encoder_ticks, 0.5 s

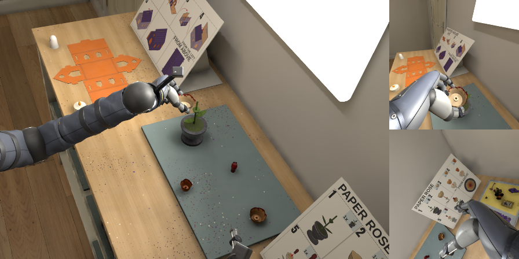R joints 48 43 -35 135 30 -103 151, 537 -181 288, 71 56 -42, 39 -81 -44, 96, tips 15 -12 123, 21 106 124, 4 106 125, -13 107 122, -28 104 102. L joints 41 26 -22 100 -3 -93 102, 676 308 197, 65 -18 -74, -27 -96 0, 33, tips 15 -13 124, 15 -78 125, 6 -43 72, -10 -40 64, -22 -39 58. Torso joints 674. Base. Camera 176 -399 1034, 42 53 -74, 85 -52 10
2600,2539,1648,3586,2388,878,3765,96,15,-12,123,21,106,124,4,106,125,-13,107,122,-28,104,102,2511,2341,1803,3182,2014,991,3208,33,15,-13,124,15,-78,125,6,-43,72,-10,-40,64,-22,-39,58,674,0,0,2048

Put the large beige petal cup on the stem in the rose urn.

2601,2538,1648,3586,2389,876,3765,96,15,-12,123,21,106,124,4,106,125,-13,107,122,-28,104,102,2512,2371,1838,3175,2010,970,3211,29,15,-15,124,16,-75,125,6,-43,71,-10,-40,64,-21,-39,58,674,0,0,2048
